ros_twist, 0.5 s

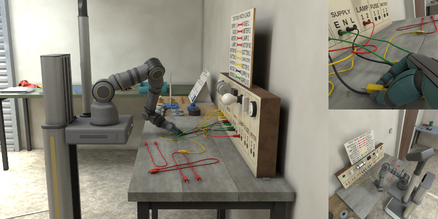R 437 151 12, 84 15 -53, 17 -99 0, 3, tips 13 28 105, 14 49 106, 5 36 62. Base. Camera 371 -1556 499, -2 98 -21, 100 1 0

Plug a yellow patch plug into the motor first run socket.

twist: {linear: {x: 0.000, y: 0.000, z: 0.000}, angular: {x: 0.00, y: 0.00, z: 0.00}}
gripper: {position: 0.000}
thumb: {thumb_x: 0.007, thumb_y: 0.048, thumb_z: -0.027}
index: {index_x: 0.010, index_y: -0.048, index_z: -0.030}
middle: {middle_x: 0.000, middle_y: 0.000, middle_z: -0.010}
cmd_vel: {linear: {x: 0.000, y: 0.000}, angular: {z: 0.000}}
